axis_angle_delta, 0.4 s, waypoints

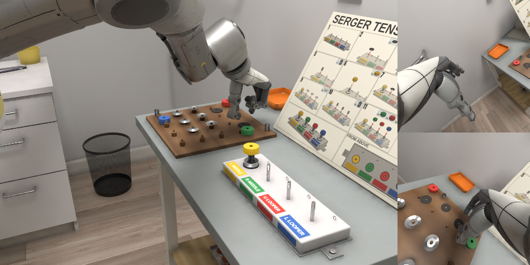R 689 -47 858, -6 13 -99, 90 44 0, 19, tips 16 26 122, 17 76 123, 7 47 80, -11 43 71. L 584 339 1087, 0 0 -100, -100 0 0, 104, tips 9 10 133, 25 -112 135, 6 -113 135, -11 -113 131. Base. Camera 381 -900 1222, 20 89 -41, 97 -24 -4

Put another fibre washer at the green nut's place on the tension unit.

right position: -0.2 0.0 -2.0; rotation: -0.02 -0.11 -0.99 0.3; gripper: 1.9; thumb: 0.0 0.0 0.0; index: -0.1 0.0 0.0; middle: 0.0 0.0 0.0; ring: 0.0 0.0 0.0
left position: 0.0 0.0 0.0; rotation: 0.68 -0.73 -0.09 0.1
base: 0.0 0.0 0.0
